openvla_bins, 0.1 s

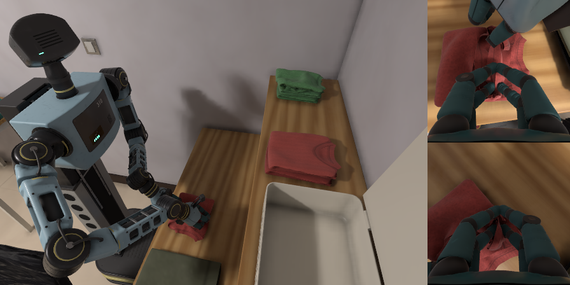R -41 305 969, 50 41 77, 53 56 -64, 0, tips 19 -2 131, 19 7 133, -19 8 133, -19 -7 133. L -147 291 990, 66 69 30, -37 64 -67, 0, tips 19 1 131, 19 -8 133, -19 -13 131, -19 4 131. Base. Camera 921, -5 -74 -67

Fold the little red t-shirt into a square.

128 128 128 128 128 128 0 128 127 129 128 129 129 128 129 129 128 127 129 128 128 128 128 128 128 0 128 129 129 128 127 129 128 128 128 128 129 129 128 128 128
